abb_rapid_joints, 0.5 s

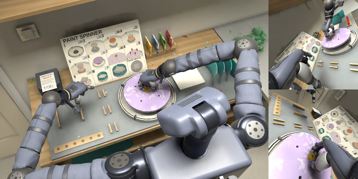R joints 107 27 -124 103 78 -28 34, 530 -19 94, -1 0 -100, 62 78 0, 21, tips 14 29 124, 24 66 125, 6 63 125, -10 41 57, -21 40 52. L joints 64 78 -64 109 108 -46 -29, 518 288 179, 16 -19 -97, -63 74 -25, 72, tips 15 13 123, 16 -105 124, 6 -43 74, -10 -40 67, -21 -39 60. Torso joints 677. Base. Camera -209 246 1199, 56 -15 -82, -30 -95 -3
T_ROB_R: MoveAbsJ [106.9,27.1,-124.1,103.2,78.2,-27.8,34.0], vmax, fine, tool0;
T_ROB_R: g_MoveTo 20.7;
T_ROB_R: Set_thumb [13.8,28.8,123.6];
T_ROB_R: Set_index [23.6,65.6,124.9];
T_ROB_R: Set_middle [6.1,63.4,124.7];
T_ROB_R: Set_ring [-9.7,41.1,57.1];
T_ROB_R: Set_little [-21.3,40.5,51.5];
T_ROB_L: MoveAbsJ [64.5,78.0,-63.5,108.6,107.8,-45.7,-29.1], vmax, fine, tool0;
T_ROB_L: g_MoveTo 72.0;
T_ROB_L: Set_thumb [15.5,12.7,122.9];
T_ROB_L: Set_index [15.6,-105.5,123.8];
T_ROB_L: Set_middle [6.0,-43.1,74.1];
T_ROB_L: Set_ring [-10.2,-40.2,66.7];
T_ROB_L: Set_little [-21.3,-38.7,59.7];
Set_torso [676.8];
Set_base [0.0,0.0,0.0];

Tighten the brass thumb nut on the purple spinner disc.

T_ROB_R: MoveAbsJ [97.7,22.7,-110.9,108.7,51.8,-67.7,92.9], vmax, fine, tool0;
T_ROB_R: g_MoveTo 5.8;
T_ROB_R: Set_thumb [18.7,41.0,120.5];
T_ROB_R: Set_index [22.8,59.6,123.5];
T_ROB_R: Set_middle [6.0,58.5,122.7];
T_ROB_R: Set_ring [-10.3,43.7,55.5];
T_ROB_R: Set_little [-21.3,41.4,50.6];
T_ROB_L: MoveAbsJ [64.4,78.1,-63.5,108.5,107.9,-45.7,-29.2], vmax, fine, tool0;
T_ROB_L: g_MoveTo 72.2;
T_ROB_L: Set_thumb [15.5,12.6,122.9];
T_ROB_L: Set_index [15.7,-105.3,123.9];
T_ROB_L: Set_middle [6.0,-43.1,74.0];
T_ROB_L: Set_ring [-10.2,-40.2,66.5];
T_ROB_L: Set_little [-20.7,-38.1,60.4];
Set_base [0.0,0.1,0.0];
